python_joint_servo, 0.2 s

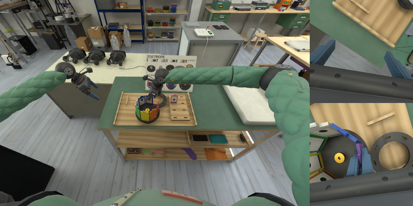R joints 79 32 -98 105 -100 55 -8, 725 48 141, 6 40 -92, 99 -14 0, 5. L joints 38 66 -43 109 -94 73 -36, 723 392 194, 16 -41 -90, -93 -37 0, 110. Torso joints 886. Base. Head 0 48. Camera 144 5 743, 66 0 -75, 1 -100 0
right.servo_j([1.384, 0.562, -1.717, 1.834, -1.741, 0.961, -0.142])
right.gripper.move(0.005)
left.servo_j([0.671, 1.144, -0.745, 1.901, -1.640, 1.272, -0.622])
left.gripper.move(0.110)
torso.move(0.886)
base.move(0.000, 0.000, 0.000)
head.move(0.007, 0.837)

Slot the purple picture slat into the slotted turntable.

right.servo_j([1.382, 0.539, -1.711, 1.801, -1.667, 0.977, -0.311])
right.gripper.move(0.022)
head.move(0.006, 0.835)
